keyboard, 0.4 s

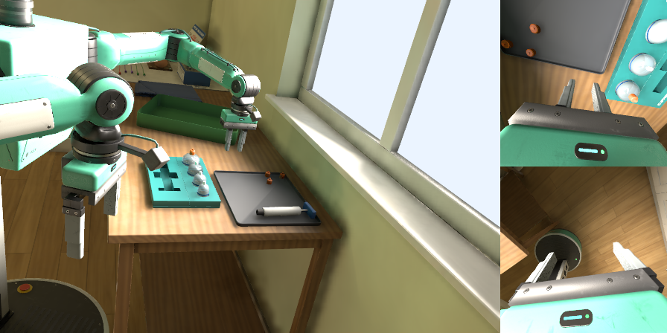R -168 391 555, 0 100 0, -11 0 -99, 110. L 42 534 1319, -1 100 0, -94 -1 -33, 33. Base. Camera 633, 7 41 91, 98 -18 0

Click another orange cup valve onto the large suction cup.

L> d98 f14 w12
